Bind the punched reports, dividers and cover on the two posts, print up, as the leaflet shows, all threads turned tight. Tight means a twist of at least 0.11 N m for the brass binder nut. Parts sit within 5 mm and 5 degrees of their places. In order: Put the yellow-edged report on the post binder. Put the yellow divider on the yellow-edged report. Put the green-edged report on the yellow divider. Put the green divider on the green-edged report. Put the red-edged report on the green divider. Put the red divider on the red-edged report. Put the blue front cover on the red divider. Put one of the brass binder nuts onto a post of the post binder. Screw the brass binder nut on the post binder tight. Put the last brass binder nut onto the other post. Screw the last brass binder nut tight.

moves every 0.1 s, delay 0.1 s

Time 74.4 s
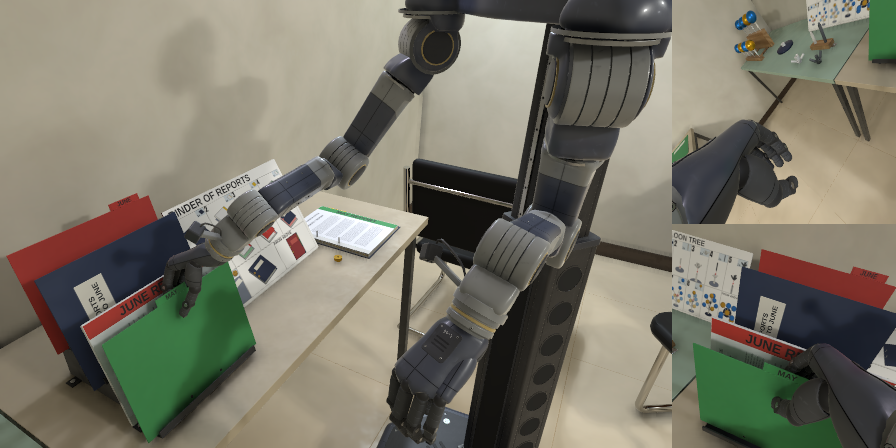C528 R428634424478591464414499552009t515535625i521560625m504557625r488560622l472562609e506589495 L527622354500600500583500556020t515471624i521436626m504436625r488435622l472433609e593597425

Rt500504500i500495500r500495500l500494500
Rt500505500i500494500m500496500r500495500l500495500
Rt500503500i500498500m499500500r500494500l500495500
R501499500t501510497i500496498m500498499r500495500
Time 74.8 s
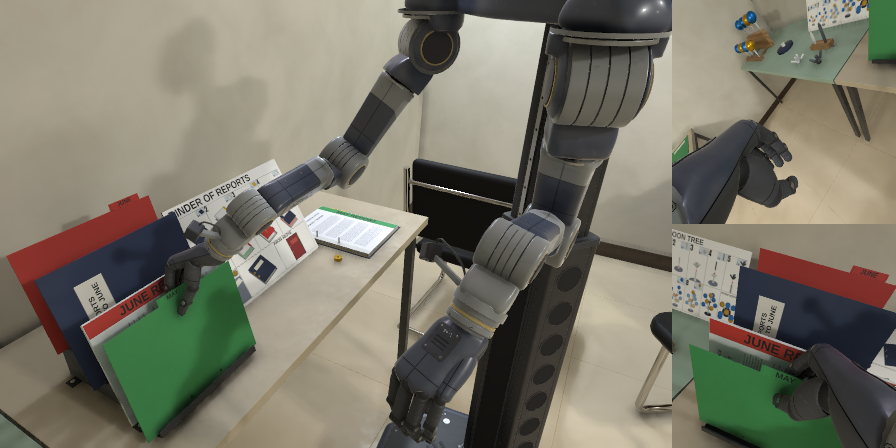C528 R427634425478591464414500552000t515539625i521554626m504553626r488554622l472554609e506589495 L528622354500600500583500556020t515471624i521436626m504436625r488435622l472433609e593597425

Rt502518492i500493496m500496497
Rt503523490i499490495m501494497r501496498l501498499
Rt502521491r501496498
R501491501t502521491i499489495m500494497
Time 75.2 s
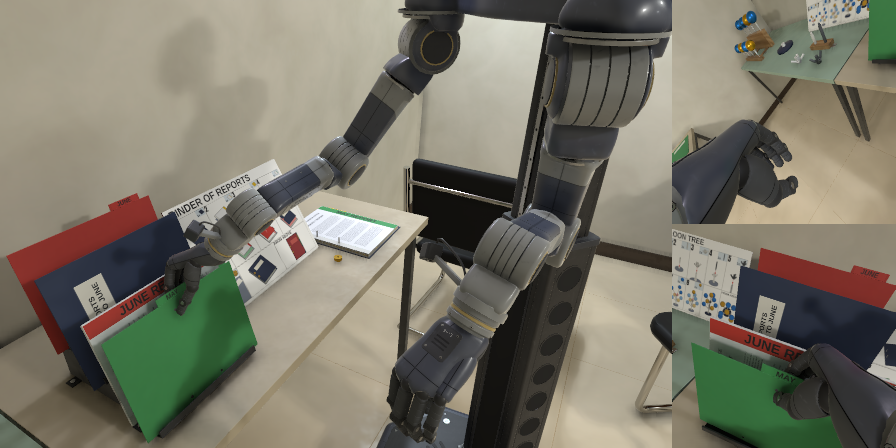C528 R427634425479591464414500551000t515542624i521554625m504552625r488550622l472551609e506589495 L528622354500600500583500556020t515471624i521436626m504436625r488435622l472433609e593597425

R500478501e494496503
R500466501i500489496e490493503
R501459501e490492501
R501454500e488490499
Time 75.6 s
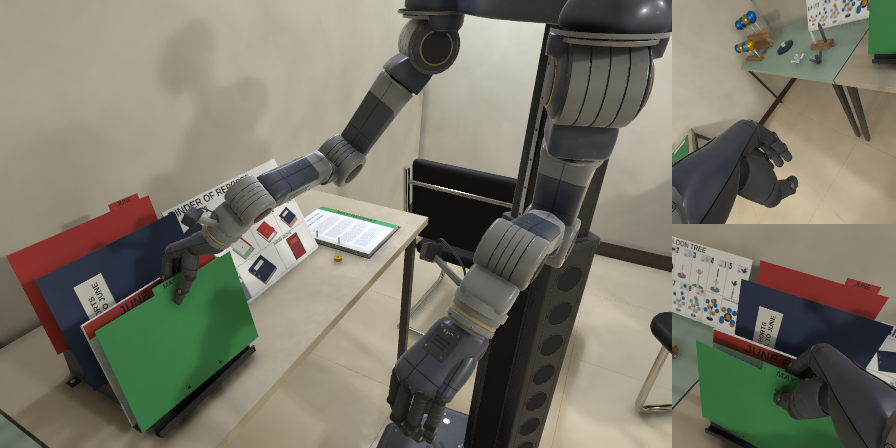C528 R427625425478591464414500551000t515542624i521554625m504552625r488550622l473550609e504588496 L528622354500600500583500556020t515471624i521436626m504436625r488435622l472433609e593597425

R501452500e486488498
R501450500e484486497
R501449500e483485495
R501449500e482483494
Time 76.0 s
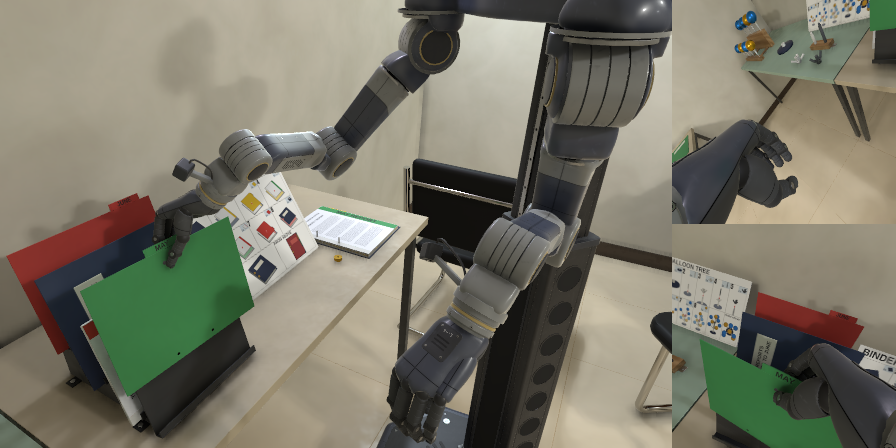C528 R427605425478591464414500552000t515542624i521554625m504552625r488549622l473550609e498583495 L528622354500600500583500556020t515471624i521436626m504436625r488435622l472433609e593597425

R501450500e482480493
R501450500e482478493
R501449500e482476492
R501449500e482474491
